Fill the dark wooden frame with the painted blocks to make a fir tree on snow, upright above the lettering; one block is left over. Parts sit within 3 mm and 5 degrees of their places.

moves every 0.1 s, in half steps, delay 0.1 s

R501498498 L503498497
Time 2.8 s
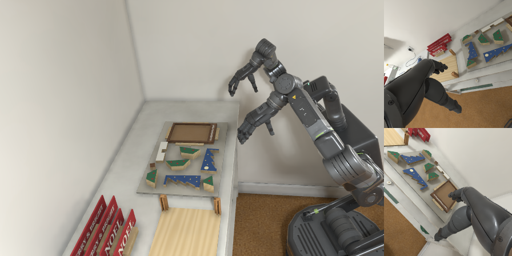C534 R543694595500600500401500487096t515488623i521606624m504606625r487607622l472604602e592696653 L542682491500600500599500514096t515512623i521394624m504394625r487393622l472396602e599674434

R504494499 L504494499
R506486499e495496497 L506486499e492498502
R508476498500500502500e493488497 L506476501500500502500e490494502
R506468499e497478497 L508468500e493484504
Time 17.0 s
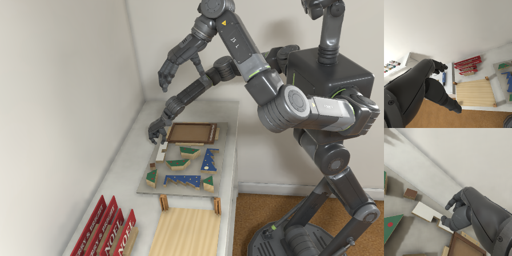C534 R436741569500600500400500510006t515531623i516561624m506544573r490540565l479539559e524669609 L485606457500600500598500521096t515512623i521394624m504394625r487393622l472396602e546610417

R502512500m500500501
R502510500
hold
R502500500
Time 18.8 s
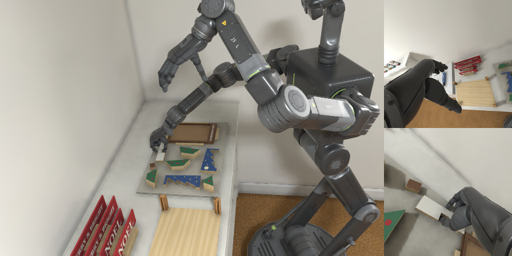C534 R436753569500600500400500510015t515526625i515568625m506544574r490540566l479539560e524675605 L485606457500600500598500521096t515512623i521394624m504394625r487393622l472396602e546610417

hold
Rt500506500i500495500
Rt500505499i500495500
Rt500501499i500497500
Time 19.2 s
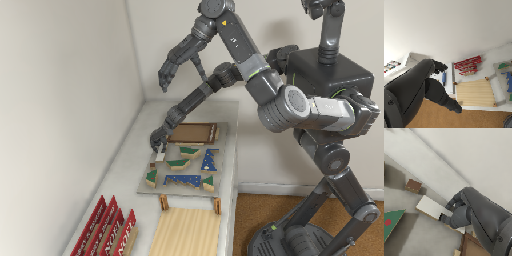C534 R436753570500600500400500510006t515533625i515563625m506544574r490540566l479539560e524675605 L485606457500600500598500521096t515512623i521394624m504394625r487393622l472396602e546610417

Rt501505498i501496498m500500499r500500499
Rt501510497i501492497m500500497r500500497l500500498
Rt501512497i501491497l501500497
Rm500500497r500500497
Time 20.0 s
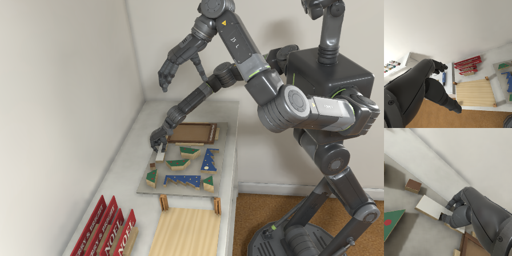C534 R436753570500600500400500510003t515535624i515562625m507544569r491540561l479540555e524675605 L485606457500600500598500521096t515512623i521394624m504394625r487393622l472396602e546610417

R509464502502488500500e505476521
R516436508502476500500i501490497m500500497r499501497l500501498e510458541
R531428517500456500500e525450562
R544442522500438500500m500500497l500501498e534450566
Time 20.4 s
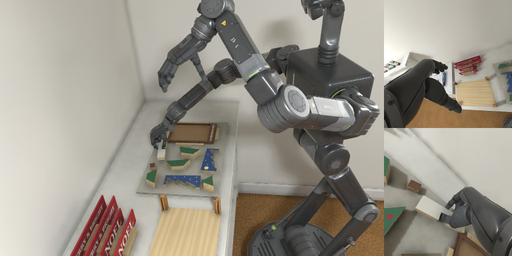C534 R438746570500600501400500501003t515535624i516562625m507544566r490541558l479540553e525670610 L484606457500600500598500521096t515512623i521394624m504394625r487393622l472396602e546610417

R549466525500432500500e533460554
R545486524500434500500m500501498r500501499l500501499e527476537
R542496523500438500500
R540498523500438500500
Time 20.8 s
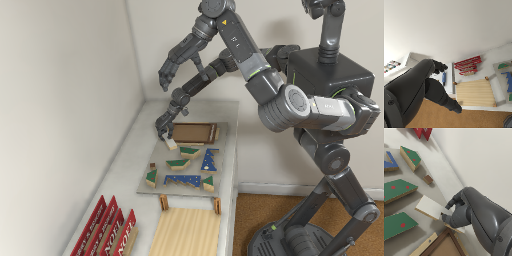C534 R447739576500600501410500457004t515535624i515562625m507545563r490541557l478541551e532662621 L485606458500600500598500521096t515512623i521394624m504394625r487393622l472396602e546610417

R542496523498436500500
R547496524498432500500
R552496527500426500500
R554498528500420500500
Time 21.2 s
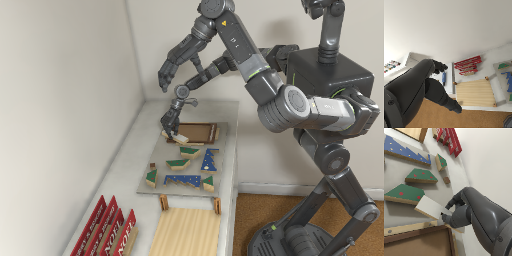C534 R455739581499600501439500421004t515535624i515562625m507545562r490542556l478542551e537663625 L485606457500600500598500521096t515512623i521394624m504394625r487393622l472396602e546610417

R554498530500418500500
R554498530500418500500
R554498530500420500500
R556498530500418498500
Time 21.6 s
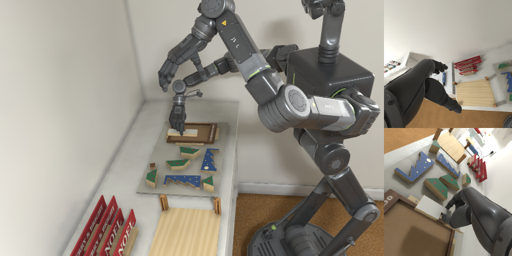C534 R466739587498600500492500400004t515535624i515562625m507545562r490542556l478542551e538666624 L485606457500600500598500521096t515512623i521394624m504394625r487393622l472396602e546610417

R556498530500418498500
R556498530500418500500e483496488
R554498530502420500500
R557498532502418500500
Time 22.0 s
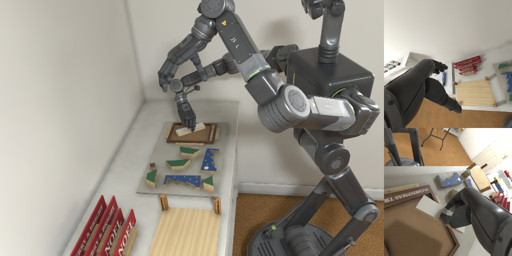C534 R478739593497600498548499412004t515535624i515562625m507545562r490542556l478542551e535666622 L485606457500600500598500521096t515512623i521394624m504394625r487393622l472396602e546610417

R554498530501420498500
R554510530501422498500
R550524529502426500500
R540532523502440500500
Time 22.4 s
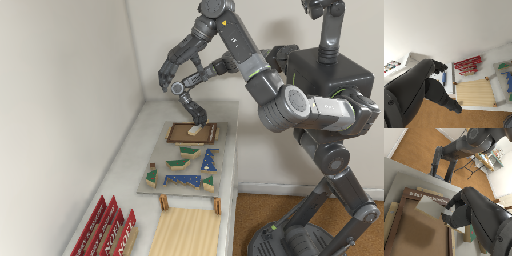C534 R490740600499600496591500459004t515535624i515562625m507545562r490542556l478542551e536666623 L485606457500600500598500521096t515512623i521394624m504394625r487393622l472396602e546610417

R528532516502460500500
R516522506502480500500
hold
R504498499500498500500
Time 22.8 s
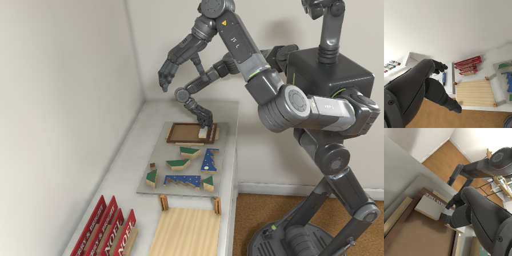C534 R495746603500600497599500483004t515535624i515562625m507545562r490542556l478542551e536667623 L485606457500600500598500521096t515512623i521394624m504394625r487393622l472396602e546610417

R501496498
Re493494497
hold
R502496500
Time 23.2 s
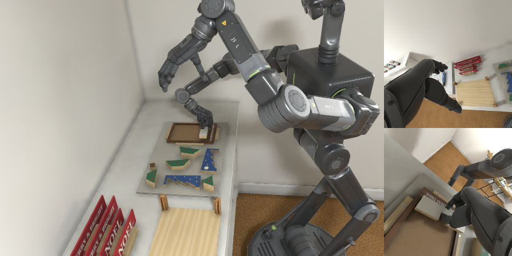C534 R495746603500600497599499484004t515535624i515562625m507545562r490542556l478542551e536667623 L485606457500600500598500521096t515512623i521394624m504394625r487393622l472396602e546610417

hold
R502504500500502498500
R501510498
R503514495500502498500
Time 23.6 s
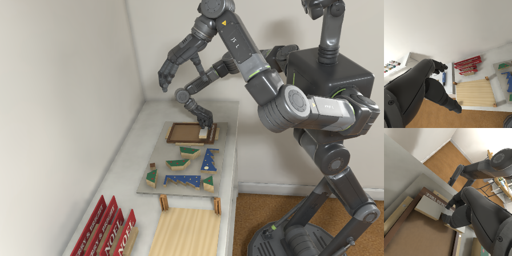C534 R495747603501600497599499483004t515535624i515562625m507545562r490542556l478542551e535667623 L485606457500600500598500521096t515512623i521394624m504394625r487393622l472396602e546610417

R503512497
R504508499
R504500501
R507498503t502509497r500501499
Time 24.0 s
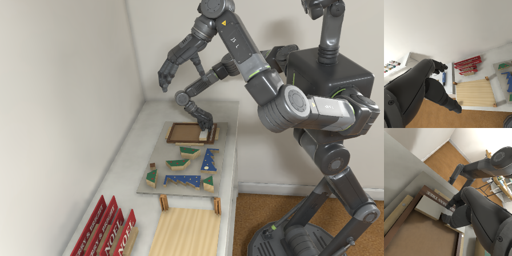C534 R495750603502600496598498482004t515535624i515562625m507545562r490542556l478542551e535668621 L485606457500600500598500521096t515512623i521394624m504394625r487393622l472396602e546610417

R509496504
R506500501502500500500
R503502497506500499500
R503502495506500499500
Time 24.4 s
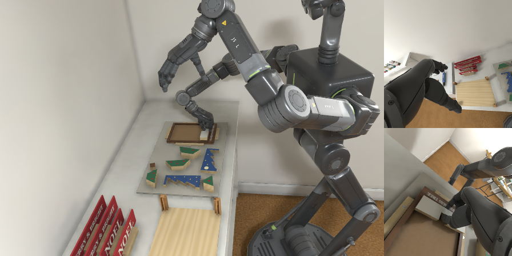C534 R496750603501600497598498482004t515534624i515562625m507545562r490543556l478542551e535668622 L485606457500600500598500521096t515512623i521394624m504394625r487393622l472396602e546610417

R501498498506500501500
R501496498
hold
hold
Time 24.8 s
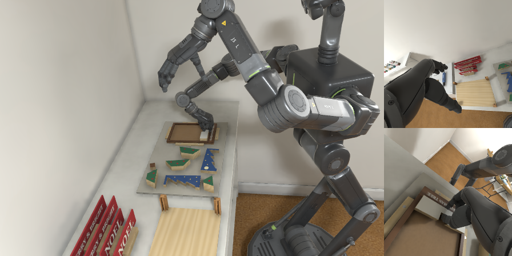C534 R496751603502600501598498482004t515534624i516562625m507545562r490543556l478542551e535668621 L485606457500600500598500521096t515512623i521394624m504394625r487393622l472396602e546610417

hold
Rt501506498i501494498
Rt500501500i500499500
Rt500499500i500501500
Rt500499500i500502500
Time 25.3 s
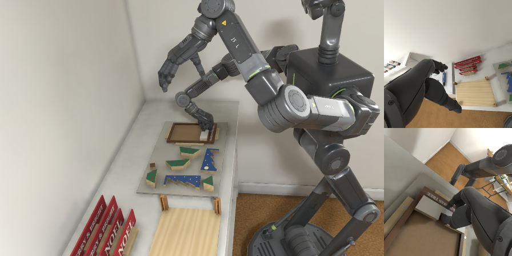C534 R496750603502600501598498482005t515533624i516562625m507545562r490543556l478542551e535668621 L485606457500600500598500521096t515512623i521394624m504394625r487393622l472396602e546610417

Rt500498500i500502500
Ri500502500
Rt500498500m500500501r500500501
Rt500497500i499500500m500499505r500499502l500499501
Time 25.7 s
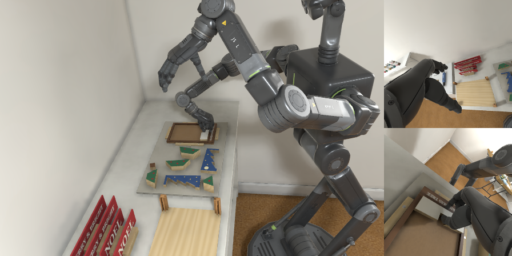C534 R496750603502600501598498482009t515531624i515565625m507545562r490543556l478542551e535668621 L485606457500600500598500521096t515512623i521394624m504394625r487393622l472396602e546610417

R499488496500504500500t500495500i499503500m500499506r500498506l501498505
R491464488500514500500t500492500i500506500m500497506r500499504l500498504
R478450476500530500500i500506500m499499506r500499506l501498504
R460458462500552500500m499500505r500499505l501499503
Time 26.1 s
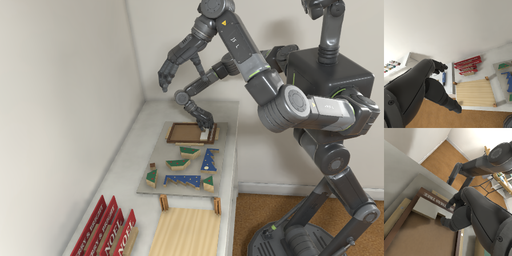C534 R494746602502600500597498475016t515525625i515569625m507543569r490541561l478539555e535668621 L485606457500600500598500521096t515512623i521394624m504394625r487393622l472396602e546610417

R447476449500568500500
R437490443500576502500l500500502
R437496441500578502500m500501501r500500501e482508477
R436498439500582502500l500500501e486506483
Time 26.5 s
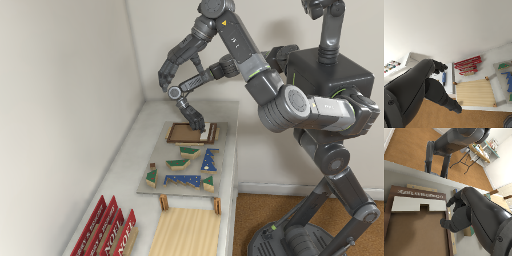C534 R482742591502600500574498433020t515522624i515572625m506543573r490540565l479539558e531668618 L484606457500600500598500521096t515512623i521394624m504394625r487393622l472396602e546610417

R437498441500582502500m500500501l500501501e493506489
R436498439500582502500
R439498441500580502500l500500501
R439498441500580502500
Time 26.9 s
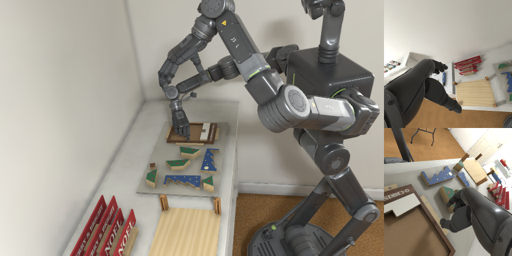C534 R468742579502600500524499403021t515522624i515572625m506543574r490540566l478539559e529670615 L485606457500600500598500521096t515512623i521394624m504394625r487393622l472396602e546610417

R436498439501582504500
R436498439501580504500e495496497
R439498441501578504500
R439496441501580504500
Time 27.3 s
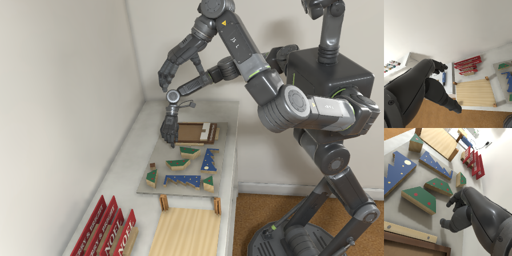C534 R452742566501600500460500409021t515522624i515572625m506543574r490540566l478539560e528670613 L485606457500600500598500521096t515512623i521394624m504394625r487393622l472396602e546610417

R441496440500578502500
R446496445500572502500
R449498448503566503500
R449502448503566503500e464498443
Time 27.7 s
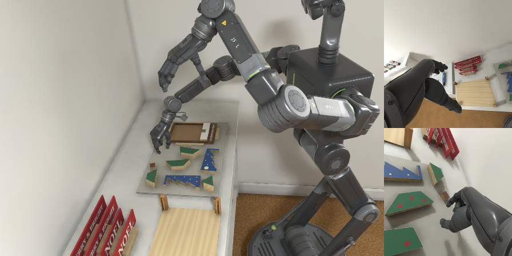C534 R442742557502600500422501437021t515522624i515572625m506543574r490540566l478539560e524668609 L485606457500600500598500521096t515512623i521394624m504394625r487393622l472396602e546610417

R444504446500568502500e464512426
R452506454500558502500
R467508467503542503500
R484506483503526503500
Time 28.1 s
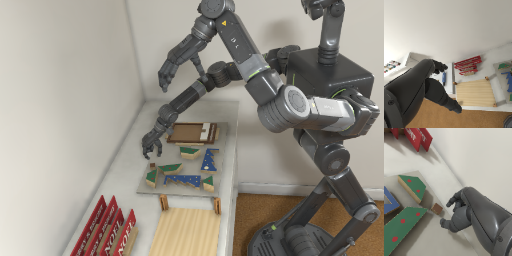C534 R431744547501600499403501476021t515522624i515572625m506543574r490540566l478539560e517669596 L484606457500600500598500521096t515512623i521394624m504394625r487393622l472396602e546610417

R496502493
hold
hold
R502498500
